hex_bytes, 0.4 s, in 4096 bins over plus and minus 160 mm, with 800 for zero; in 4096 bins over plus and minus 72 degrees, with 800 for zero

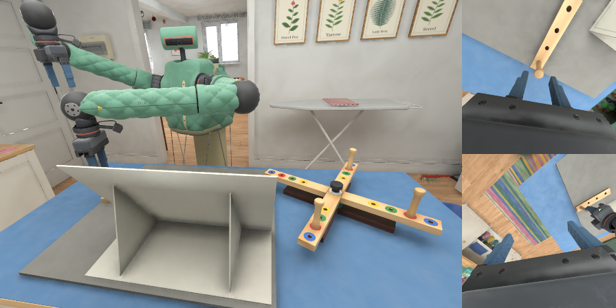R -619 54 803, 0 100 0, 87 0 -49, 110. L -445 315 609, 0 100 0, 9 0 -100, 42. Base. Camera 449, -2 41 91, 100 4 0

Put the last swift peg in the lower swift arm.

8008008008008008000008037F29568007F38009D2800800800
